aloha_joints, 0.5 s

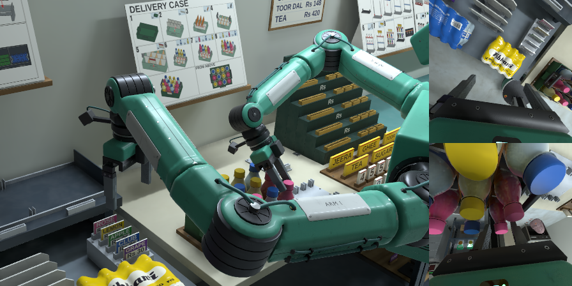R joints 105 21 -114 100 135 -86 61, 429 -56 155, -60 -7 -80, 12 -99 0, 45. L joints 106 60 -89 90 -82 105 -149, 601 422 308, 0 0 -100, 0 -100 0, 110. Torso joints 588. Base. Camera 30 1241 901, 39 -81 -43, -89 -46 7
[1.844, 1.046, -1.545, 1.563, -1.429, 1.831, -2.604, 1.00, 1.825, 0.358, -1.991, 1.752, 2.352, -1.498, 1.062, 0.41, 0.588, 0.000, 0.000, 0.000]

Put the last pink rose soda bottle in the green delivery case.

[1.844, 1.046, -1.545, 1.563, -1.429, 1.831, -2.604, 1.00, 1.854, 0.372, -1.966, 1.765, 2.378, -1.528, 1.077, 0.42, 0.588, 0.000, 0.000, 0.000]
